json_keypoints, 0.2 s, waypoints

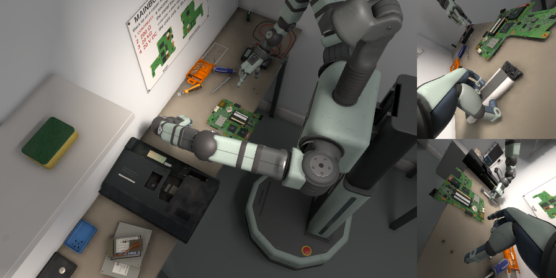R 383 -245 820, 9 15 -98, 55 82 18, 60, tips 12 -10 103, 13 89 104, 5 36 62, -9 34 56. L 553 33 756, -1 0 -100, 23 97 0, 24, tips 13 -15 91, 13 -64 91, 5 -38 53, -9 -36 47. Base. Camera 181 649 1971, 20 -45 -87, -94 -34 -4
{"right": {"points": [372.0, -263.6, 937.6, 361.1, -278.2, 812.4, 405.4, -212.7, 826.7], "thumb": [12.3, -10.4, 102.9], "index": [13.1, 88.7, 103.8], "middle": [5.1, 36.4, 62.2], "ring": [-8.5, 34.1, 55.6]}, "left": {"points": [553.8, 32.6, 876.2, 557.6, 53.7, 756.1, 547.7, 11.3, 756.2], "thumb": [13.4, -14.6, 90.6], "index": [13.4, -63.8, 91.4], "middle": [5.1, -37.6, 52.8], "ring": [-8.6, -35.7, 47.4]}, "base": [0.0, 0.0, 0.000]}

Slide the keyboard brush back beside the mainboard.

{"right": {"points": [372.0, -263.3, 937.8, 360.9, -278.3, 812.5, 405.6, -212.2, 826.8], "thumb": [12.2, -10.9, 103.9], "middle": [5.0, 35.6, 61.7], "ring": [-8.5, 34.2, 55.0]}, "left": {"points": [543.4, 35.8, 876.3, 544.3, 49.7, 756.3, 539.9, 21.8, 756.4], "thumb": [14.0, -21.6, 89.4], "index": [14.4, -56.5, 89.2], "middle": [5.1, -37.7, 52.5], "ring": [-8.6, -35.8, 47.1]}, "base": [0.1, 0.2, 0.000]}
